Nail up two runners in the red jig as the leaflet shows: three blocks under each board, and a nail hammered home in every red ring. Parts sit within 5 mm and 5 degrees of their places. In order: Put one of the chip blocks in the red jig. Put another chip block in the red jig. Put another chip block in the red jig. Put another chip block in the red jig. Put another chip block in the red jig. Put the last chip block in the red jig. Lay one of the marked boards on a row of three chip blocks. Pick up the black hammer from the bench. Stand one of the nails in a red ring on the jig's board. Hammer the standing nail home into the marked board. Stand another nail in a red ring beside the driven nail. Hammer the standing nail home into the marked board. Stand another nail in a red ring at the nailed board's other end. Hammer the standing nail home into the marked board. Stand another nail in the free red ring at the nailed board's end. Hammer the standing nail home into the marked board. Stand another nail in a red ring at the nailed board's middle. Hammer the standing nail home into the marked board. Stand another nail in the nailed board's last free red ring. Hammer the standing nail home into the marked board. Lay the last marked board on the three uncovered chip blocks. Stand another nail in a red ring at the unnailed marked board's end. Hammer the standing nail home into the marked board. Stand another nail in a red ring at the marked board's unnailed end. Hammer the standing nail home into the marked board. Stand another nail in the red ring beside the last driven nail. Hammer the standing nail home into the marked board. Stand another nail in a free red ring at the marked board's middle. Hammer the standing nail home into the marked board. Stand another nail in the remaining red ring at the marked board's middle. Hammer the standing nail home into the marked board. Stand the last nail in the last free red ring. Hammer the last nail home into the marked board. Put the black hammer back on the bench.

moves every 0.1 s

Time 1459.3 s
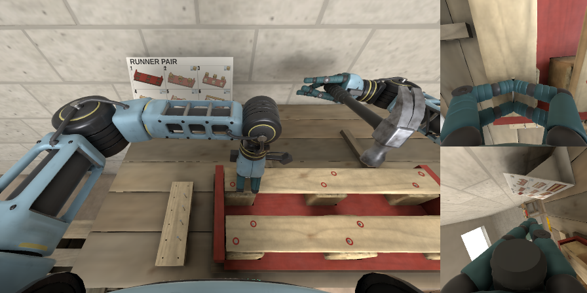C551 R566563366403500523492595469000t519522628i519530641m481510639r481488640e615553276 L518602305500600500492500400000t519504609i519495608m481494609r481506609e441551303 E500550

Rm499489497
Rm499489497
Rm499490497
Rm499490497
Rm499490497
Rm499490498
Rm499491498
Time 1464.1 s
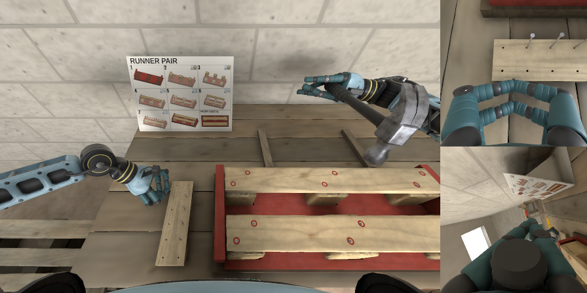C551 R567562366403500523492595468000t519521628i519530641m481507639r481488640e615552277 L455625305552585501502501400000t519504609i519496609m481496609r481505609e375559250 E500550

Ri499439478m499494499
Ri499439478m499492498
Ri499439478m499492498
Ri499439478m499492498
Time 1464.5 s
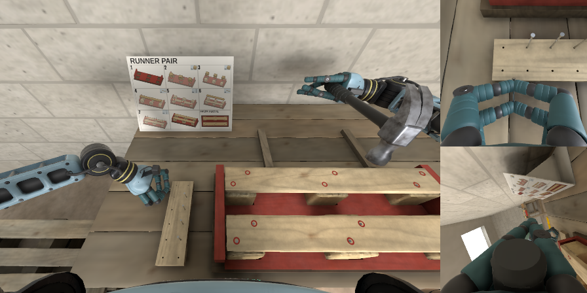C551 R567562366403500523492595468000t519521628i519530641m481509639r481488640e615552277 L455625305552585501502500400000t519504609i519496609m481496609r481505609e375559250 E500550

Ri499439478m499493499
Ri499439478m499492498
Ri499439478m499492498 L500500497
Ri499439478m499490498 L500500495
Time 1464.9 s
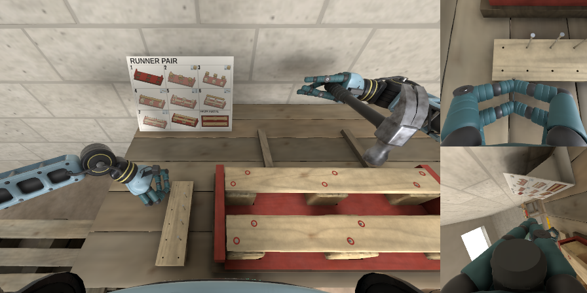C551 R567562366403500523492595468000t519521628i519530641m481511640r481488640e615552277 L455625305552585501502500400000t519504609i519496609m481496609r481505609e375559250 E500550

Ri499439478m499491498 L500502492
Ri499439478m499491498 L500503488
Ri499439478m499490498 L500504487
Ri499439478m499490498 L500504487
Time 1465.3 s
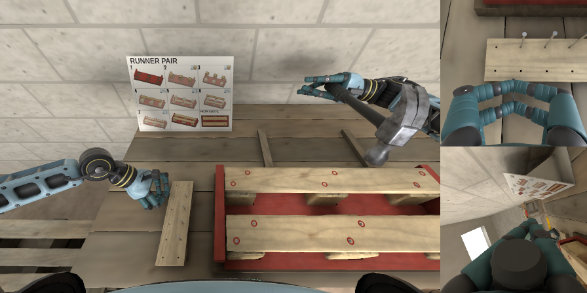C551 R567562366403500523492595468000t519521628i519530641m481512640r481488640e615552277 L456626302552585501502501400000t519504609i519496609m481496609r481505609e375558248 E500550

Ri499439478m499490498 L499505490
Ri499439478m499491498 L500506494
Ri499439478m499490498
Ri499439478m499489498 L500503499
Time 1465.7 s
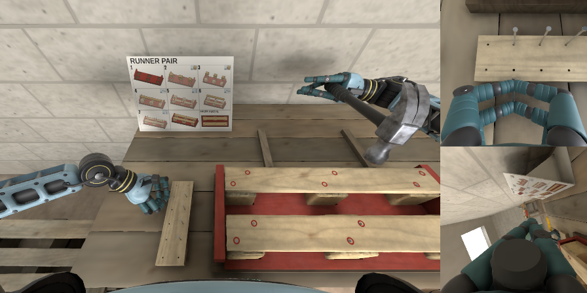C551 R567562366403500523492595468000t519521628i519530641m481514640r481488640e615552277 L456628300552585501502500400000t519504609i519496609m481496609r481505609e375558247 E500550

Ri499439478m499489498
Ri499439478m499488498
Ri499439478m499487497 L499500499
Ri499439478m499487497
Ri499439478m499487497
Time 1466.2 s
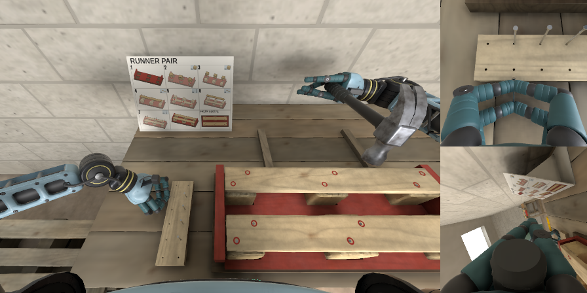C551 R567562366403500523492595468000t519521628i519530641m481511640r481488640e615552277 L456628300552585501502500400000t519504609i519496609m481496609r481505609e375558247 E500550

Ri499439478m499486496 Lt500498500i500502499r500495496
Ri499439478m499487496 Lt500499500i500501499m500502498r500498498
Ri499439478m499488497 Lt500501500i500499500m500499500r500501500
Ri499439478m499488496 Lt500503500i500498500m500497500r500503500
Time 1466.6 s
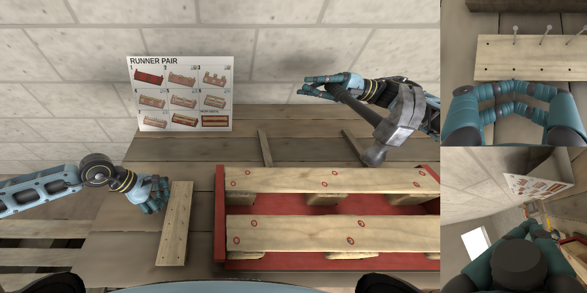C551 R567562366403500523492595468000t519521628i519530641m481507639r481488640e615552277 L456628300552585501502500400000t519504609i519495609m481495609r481505609e375558247 E500550

Ri499439478m499488496 Lt500505500i500495500m500495500r500505500
Ri499439478m499489497 Lt500510500i500490500m500491500r500509500
Ri499439478m499491498 Lt500511500i500489500
Ri499439478m499492498 Lt500509500i500490500
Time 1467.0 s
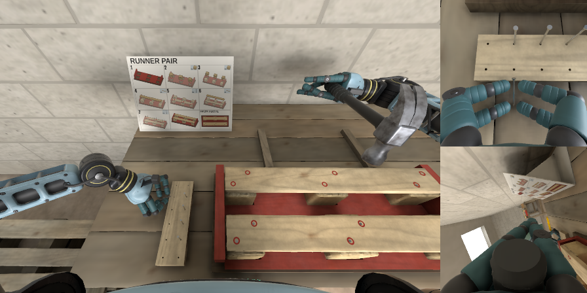C551 R567562366403500523492595468000t519521628i519530641m481507639r481488640e615552277 L456628300552585501502500400012t519515608i519486608m481487609r481513609e375558247 E500550

Ri499439478m499491498 Lt500506500i500493500
Ri499439478m499492498 L499498499
Ri499439478m499493498 L497495499t500499500i500502500m500502499r500498499
Ri499439478m499493498 L496492499t500494498i500508497m500506496r500494496
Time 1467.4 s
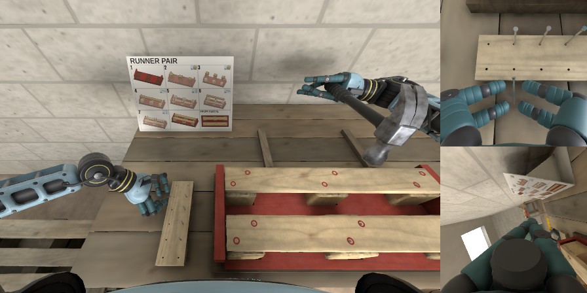C551 R567562366403500523492595468000t519521628i519530641m481509639r481488640e615552277 L455627300552585501502500400019t519518608i519483608m481487608r481513608e375558247 E500550

Ri499439478m499493499 L495489498t500491495i500514492m500511492r500489492
Ri499439478m499493499 L496485499t500498501i500501501m500498501r500502501
Ri499439478m499492498 L497478499
Ri499439478m499491498 L499474499
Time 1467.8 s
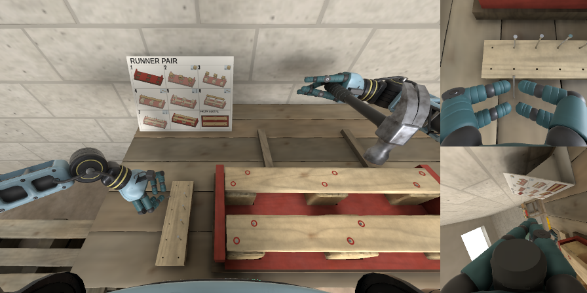C551 R567562366403500523492595468000t519521628i519530641m481514640r481488640e615552277 L454621299552585501502501400010t519514608i519487608m481488608r481512608e374556245 E500550

Ri499439478m499488497 L500472498
Ri499439478m499487497 L500477499
Ri499439478m499488497
Ri499439478m499489498
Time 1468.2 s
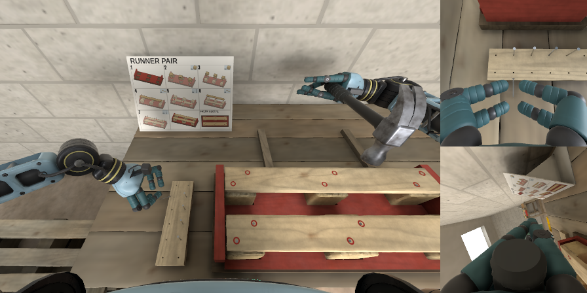C551 R567562366403500523492595468000t519521628i519530641m481511640r481488640e615552277 L454614299552585501502500400012t519514609i519486609m481486609r481514609e374554243 E500550

Ri499439478m499490498
Ri499439478m499489498
Ri499439478m499488497
Ri499439478m499487497
Ri499439478m499486497
Ri499439478m499485496
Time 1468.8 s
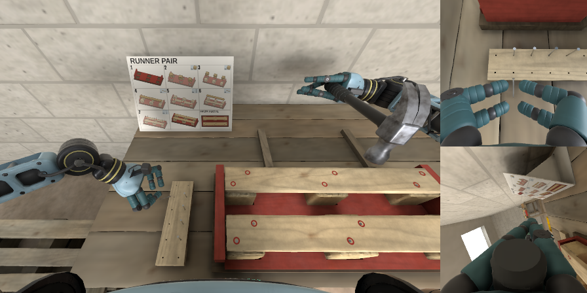C551 R567562366403500523492595468000t519521628i519530641m481514640r481488640e615552277 L454614299552585501502500400012t519514609i519486609m481486609r481514609e374554243 E500550

Ri499439478m499485496
Ri499439478m499486496
Ri499439478m499489497 L499499499t500502503i500498503m500498503r500502503
Ri499439478m499489497 Lt500512514i500488514m500487514r500513514
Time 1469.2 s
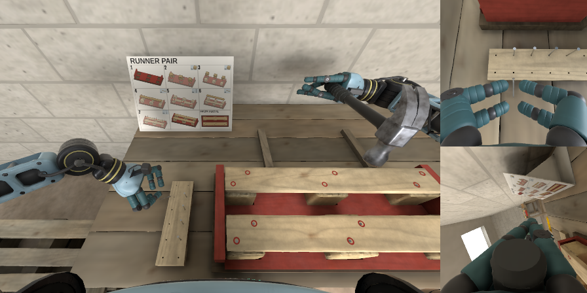C551 R567562366403500523492595468000t519521628i519530641m481507639r481488640e615552277 L454614299552585501501500400013t519515610i519485609m481486609r481514609e374554243 E500550

Ri499439478m499490497 Lt500529521i500469522m500468522r500532522
Ri499439478m499490497 Lt500541518i500457519m500456519r500544519
Ri499439478m499490497 Lt500538508i500462509m500462509r500538509
Rt500534462 Li500478502m500478502r500522502
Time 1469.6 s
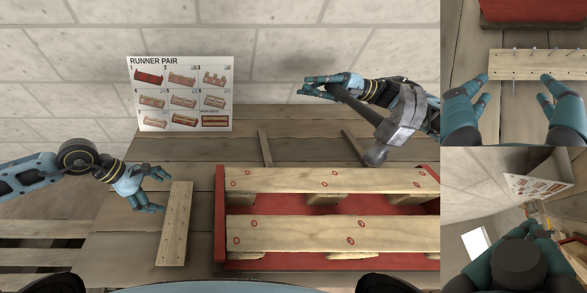C551 R567562366403500523492595468000t519521628i519530641m481506638r481488640e615552277 L454614299552585501502500400094t519556632i519446632m481445632r481554632e374554243 E500550

Rt500533461i500440479m500492498 Lt500510499i500488499m500488499r500512499
Ri500441479m500493498 Lm500495499
Rt500532460i500441480
Ri500442481m500493499 L499499499500500501500t500488500i500511500m500511500r500489500
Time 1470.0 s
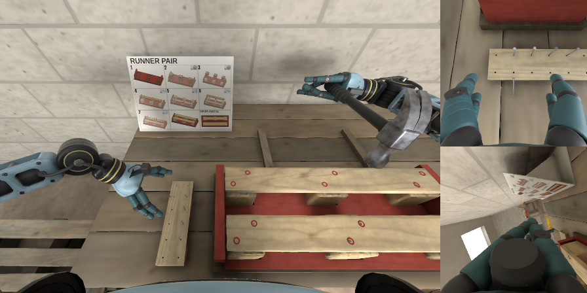C551 R567562366403500523492595469000t519522627i519531641m481506638r481488640e615552277 L454614299552585501502500400112t519566631i519434631m481435631r481566631e374554243 E500550

Rt500533462i500461493m500494499 L499498500500500504500m500512500r500488500
Ri500476498m500494499 L499496500500500508500t500490499i500511499m500511499r500489499
R499499498500500500500t500531465i500479499m500494499 L499494501500500513500t500490499i500510499m500510499r500490499
Rt500530467i500479499m500494499 L498493501500500517500t500489500i500511500m500511500r500489500
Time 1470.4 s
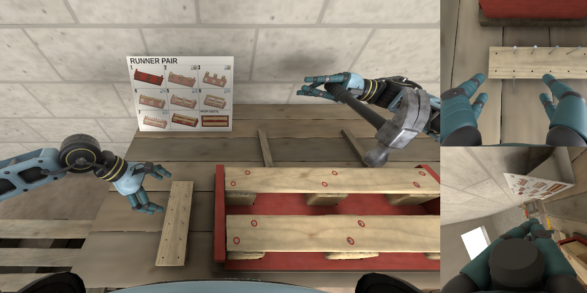C551 R567562366403499523492595470000t519523626i519534641m481512640r481488640e615552277 L454613300545589501502500400088t519552631i519448631m481448631r481553631e374555246 E500550

R500498499497500500500t500529469i500478499m500494499 L497492502500500520500t500488500i500512500m500512500r500488500e508504531
R500499499496500500500t500529470i500477499m499493499 L497492502500500521500t500488500i500512500m500512500r500488500
Rt500528471m499492498 L497491502500500521500t500488500i500511500m500512500r500489500
R499498498494500499500t500528472m499491498 L498492502500500521500t500488500i500512500m500512500r500488500
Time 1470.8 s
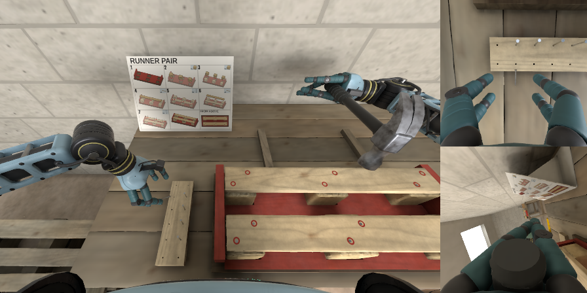C551 R567562366403498523492596473000t519524626i519535641m481516641r481488640e615553277 L452611301522598500501500400059t519536631i519461631m481462631r481539631e377556257 E500550

R499497498492500499500i500474498m499489498 L498491502500500521500t500488500i500512500m500512500r500488500
Rt500527473i500471498m499488498 L498493502499488518500t500488500i500512500m500512500r500488500
R499498499492500499500i500468497m499486497 L498496501499467511500t500488500i500512500m500512500r500488500
Ri500466496m499486497 L499498499499449505500t500489500i500513500m500512500r500488500
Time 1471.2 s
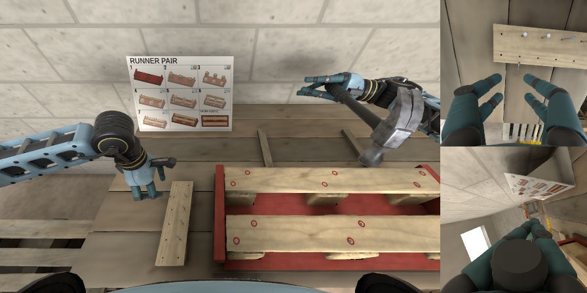C551 R567562366403499523492595470000t519524627i519535641m481515641r481488640e615552276 L451608302501600500516500401030t519521631i519475631m481476631r481525631e382557268 E500550

Ri500463495m499486497 L499499498500439501500t500495500i500506500m500505500r500489500
Ri500461494m499486496 L499500498500436500500t500497500i500506500m500505500r500494500
Rt500528472i500459493m499486496 L499500499501435500500t500497499i500504499m500504499r500497499
Ri500459493m499487497 L499500499500435500500t500492497i500511496m500511496r500491496e501499501
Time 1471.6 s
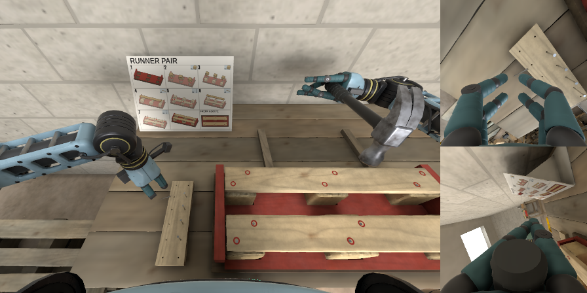C551 R567562366403500523493595469000t519523627i519533641m481509639r481488640e615552277 L451608302500600500579500439015t519515631i519484631m481483631r481516631e382558268 E500550

R499498498494500500500i500454491m499489497 L499500499500436500500t500498499i500504499m500503499r500496499
Rt500529471m499490497 L499500499500436500500t500502501i500499501m500500501r500500501
Ri500450488m499489497 L499500499501436500500r500503502
Ri500448486m499490498 L500499499501435500500
